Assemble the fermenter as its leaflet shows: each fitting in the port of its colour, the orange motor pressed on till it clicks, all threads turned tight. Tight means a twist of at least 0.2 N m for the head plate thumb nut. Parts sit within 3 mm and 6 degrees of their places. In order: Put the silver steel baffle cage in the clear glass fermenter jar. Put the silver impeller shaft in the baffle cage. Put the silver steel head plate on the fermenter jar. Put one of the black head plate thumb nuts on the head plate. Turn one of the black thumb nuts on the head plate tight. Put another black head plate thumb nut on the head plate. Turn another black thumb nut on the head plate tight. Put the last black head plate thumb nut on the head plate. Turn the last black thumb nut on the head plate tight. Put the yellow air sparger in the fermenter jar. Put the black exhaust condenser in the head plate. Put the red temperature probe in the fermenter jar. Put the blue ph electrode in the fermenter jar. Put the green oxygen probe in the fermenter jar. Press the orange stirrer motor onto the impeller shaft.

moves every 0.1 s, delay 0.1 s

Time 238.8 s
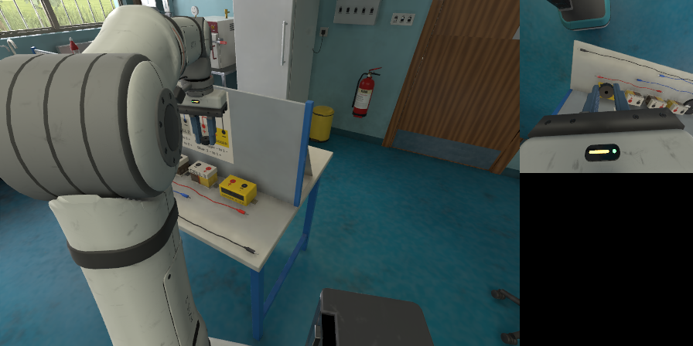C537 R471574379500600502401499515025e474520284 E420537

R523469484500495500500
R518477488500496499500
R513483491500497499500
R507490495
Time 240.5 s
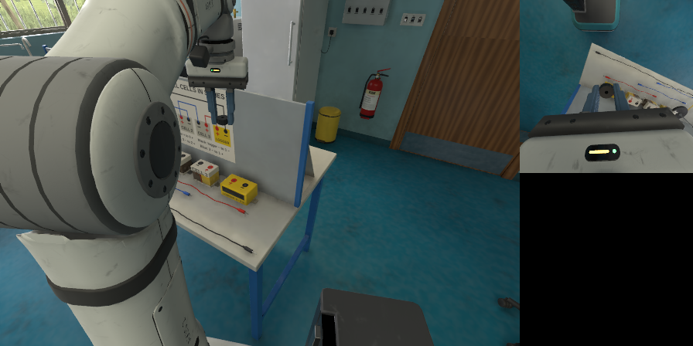C537 R481560372500600501400500506025e476520279 E420537

B462497570
B457496581
B453495588
R500500500 B450494597
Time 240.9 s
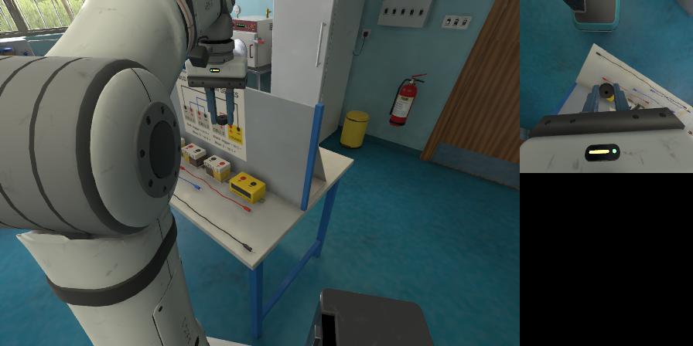C537 R481560372500600501400500506025e477520279 E420537

B447492603
B444491606
R501500501 B444490608
B443488607
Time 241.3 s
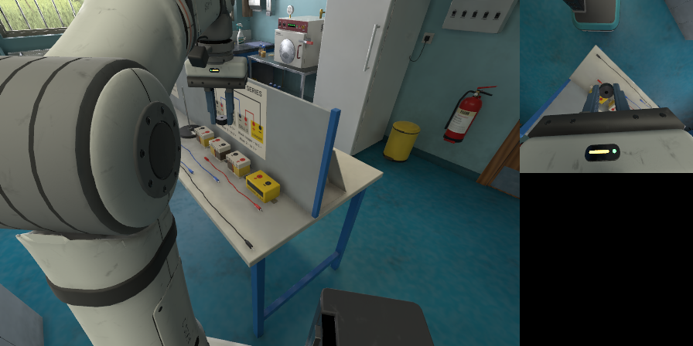C537 R481560372500600501400500506025e477520278 E420537

B442486603
B443486598
B445486596
R497499498 B441480582
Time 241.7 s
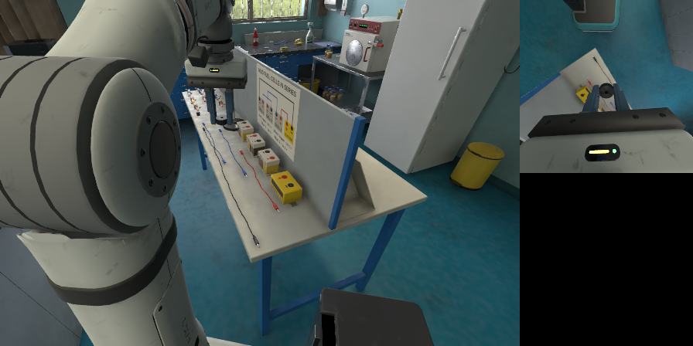C537 R481560372500600501400500506025e479520280 E420537

B445483577
B451487569
B454482558
R506502506 B459481558
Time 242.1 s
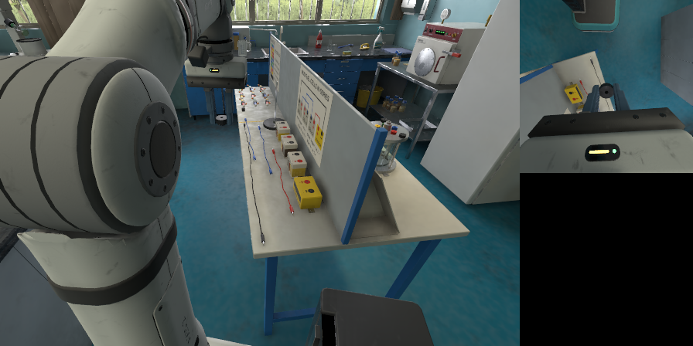C537 R481559372501600502400501506025e478520280 E420537

B466483556
R494498496 B469479544
B475478536
B482479528
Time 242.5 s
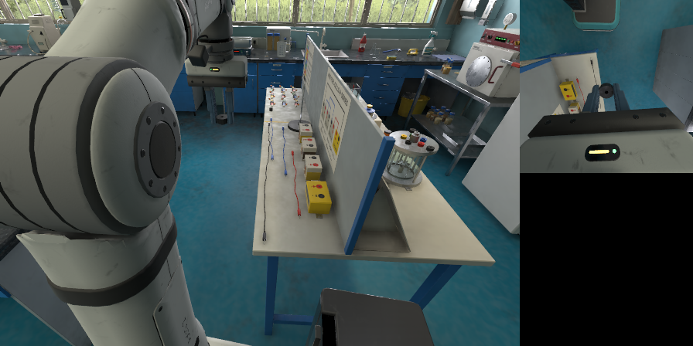C537 R481560372500600501400500506025e474520278 E420537

B487477515
R502501502 B493476506
hold
R497499499 B500476496
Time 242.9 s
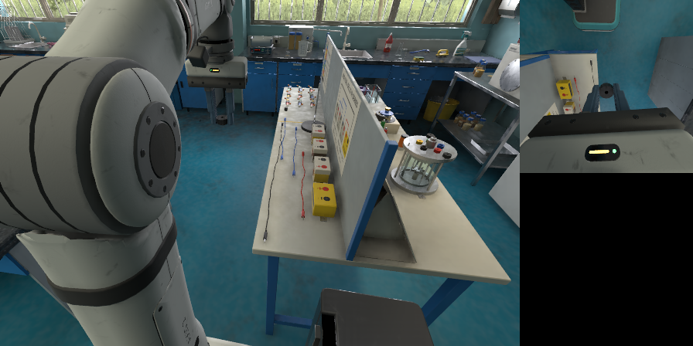C537 R481560372500600501400499506025e474520280 E420537

B496476498
B491476498
R501500500 B487476494
B483477489
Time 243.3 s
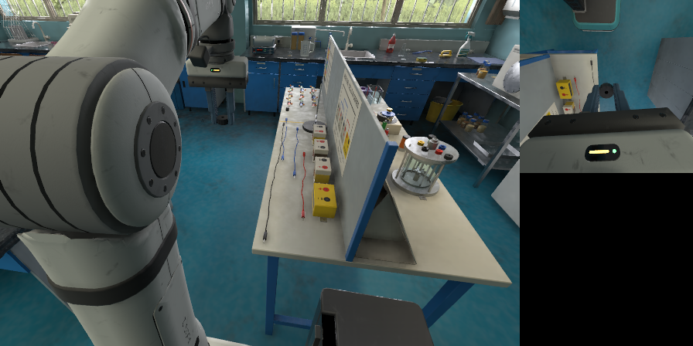C537 R481560372500600501400500506025e475520280 E420537

B479477486
B475478484
B471478483
B467479483
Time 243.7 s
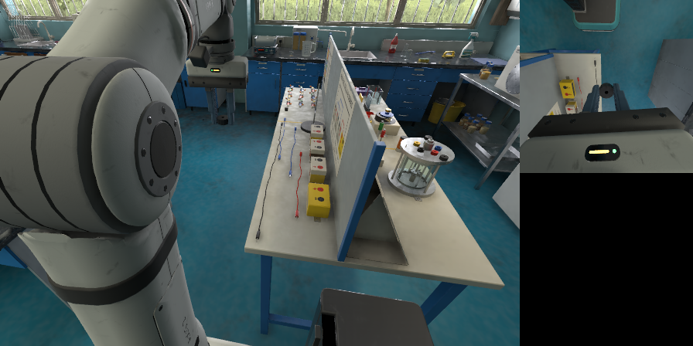C537 R481560372500600501400500506025e476520279 E420537

B463479483
B460480482
B457481482
B454481482
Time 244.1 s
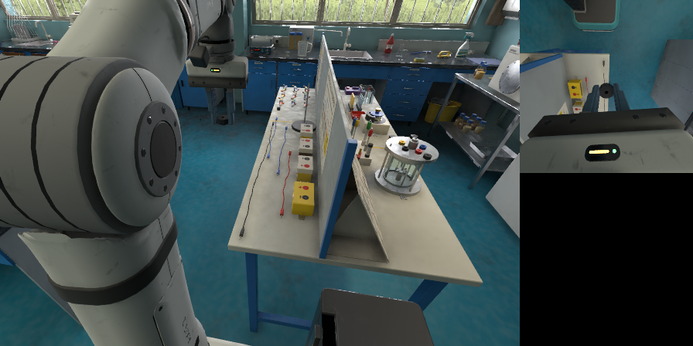C537 R481560372500600501400500506025e477520279 E420537

B451482483
B449483483
B447483483
B445484482
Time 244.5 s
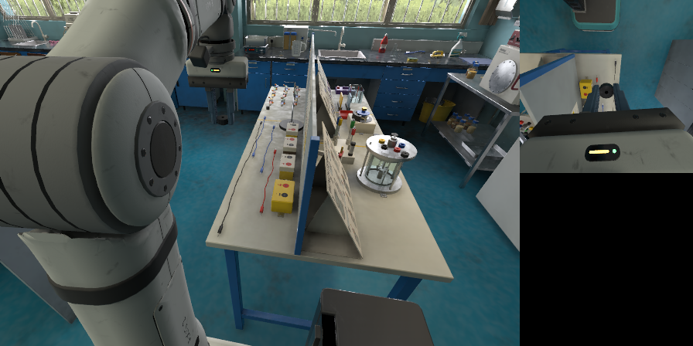C537 R481560372500600501400500506025e477520279 E420537

B443485482
B442486483
R500500499 B441486483
B440487483
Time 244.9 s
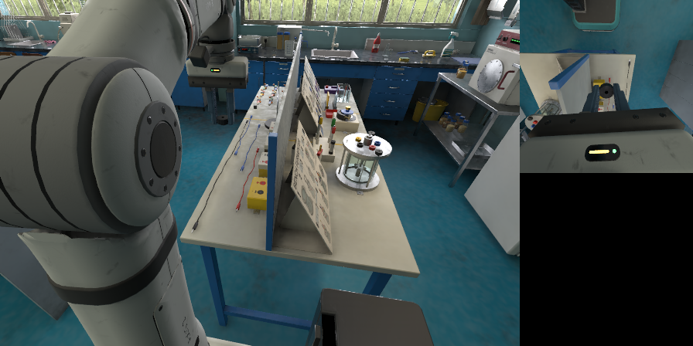C537 R481560372500600501400500506025e478520279 E420537

B440488482
B440489482
B440489483
B441490483
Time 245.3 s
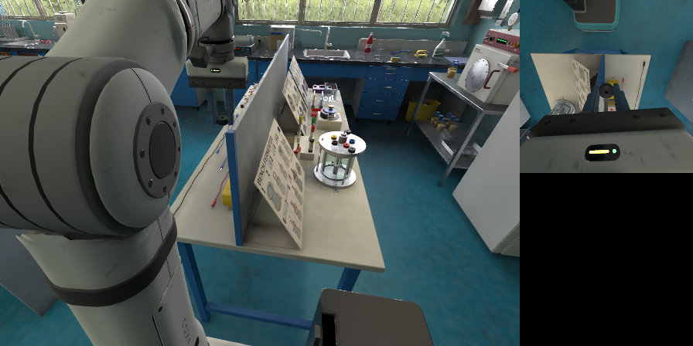C537 R481560372500600501400500506025e478520279 E420537

B442491483
B443492482
B444492482
B445493482
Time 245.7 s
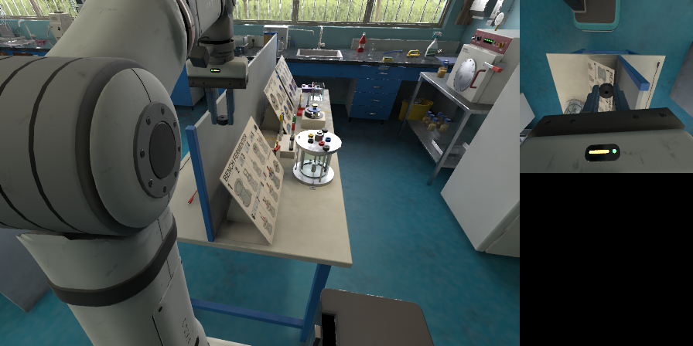C537 R481560372500600501400500506025e477520279 E420537

B447494483
B450494483
B453495483
B456495483
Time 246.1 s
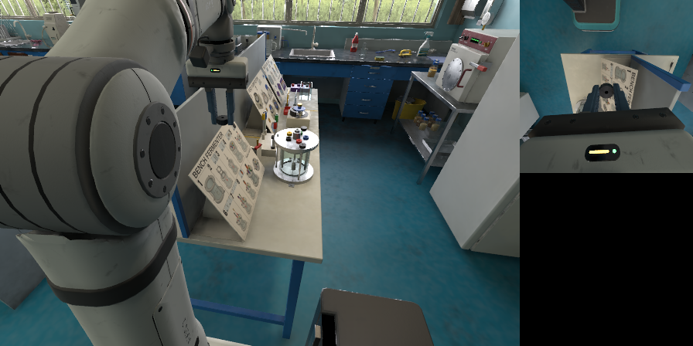C537 R481560372500600501400500506025e477520279 E420537

B458496483
B461496483
B465497483
B469497484
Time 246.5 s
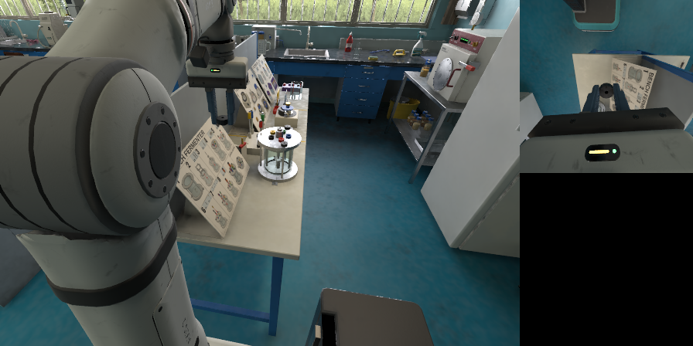C537 R481560372500600501400500506025e476520279 E420537

B472497484
B476497484
B480498484
B484498484
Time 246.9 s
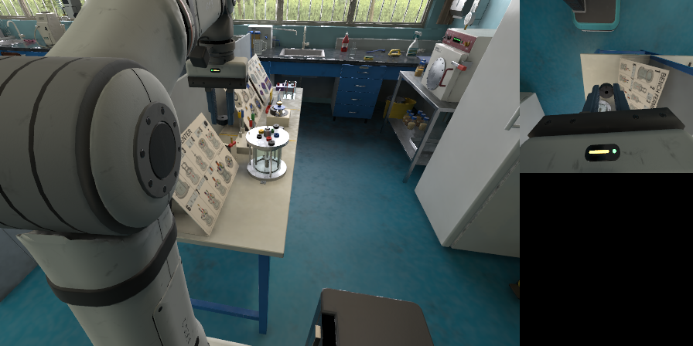C537 R481560372500600501400500506025e475520279 E420537

B488498485
B492498486
hold
B497499494
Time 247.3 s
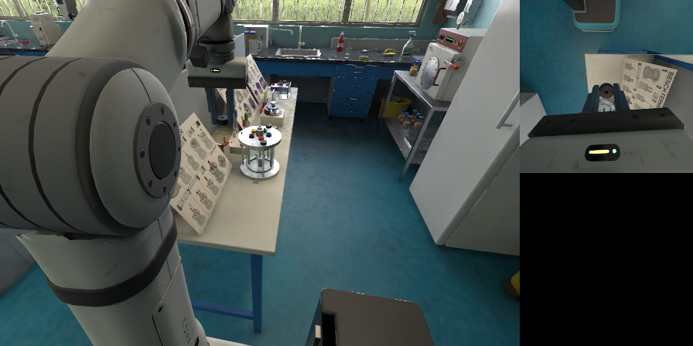C537 R481560372500600501400500506025e474520280 E420537

B494499502
B490499512
B486499523
B480499535
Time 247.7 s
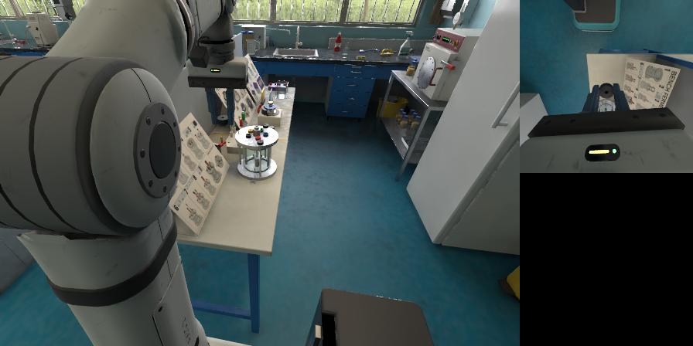C537 R481560372500600501400500506025e475520279 E420537

R500500500 B475498544
B471498551
R499499500 B467498557
B463497563
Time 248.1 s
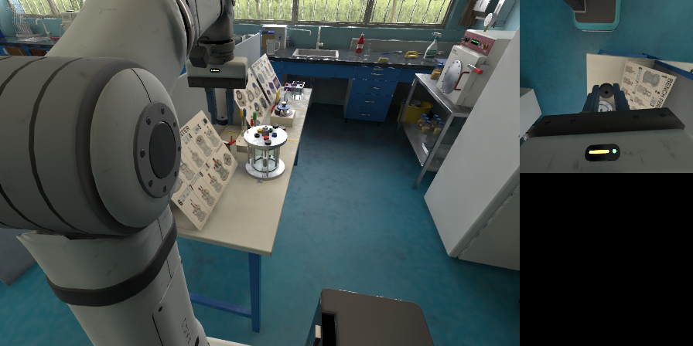C537 R481560372500600501400500506025e477520279 E420537

B460497571
R499500499 B457496579
B453494585
B450494589
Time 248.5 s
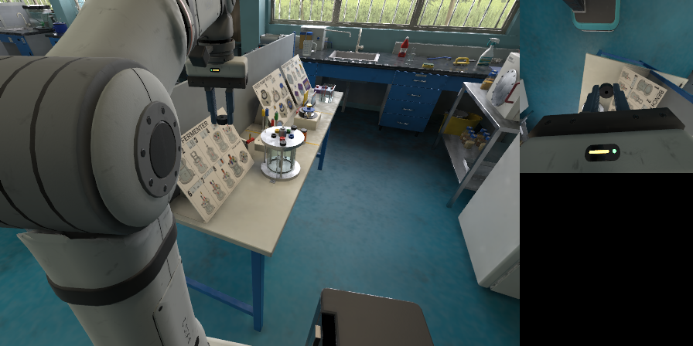C537 R481560372500600502400500506025e478520279 E420537

B450495593
R497499498 B447491596
B445490598
B446492596
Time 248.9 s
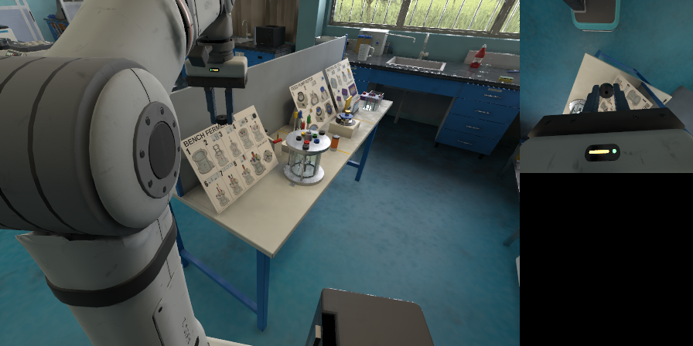C537 R481560372500600501400500506025e476520278 E420537

B444488596
B439484589
B442490584
B442489587
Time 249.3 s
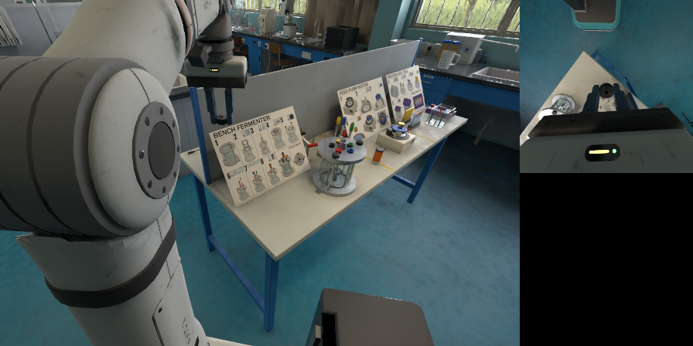C537 R480561372499600500400499506025e475520277 E420537

B439484580
B443488579
B446490581
B447485573
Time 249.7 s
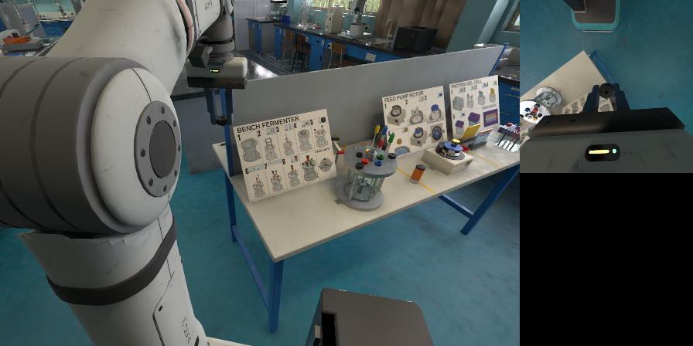C537 R481560372500600501400500506025e478520279 E420537

B450485572
B455487570
B456483563
R506502505 B460482560
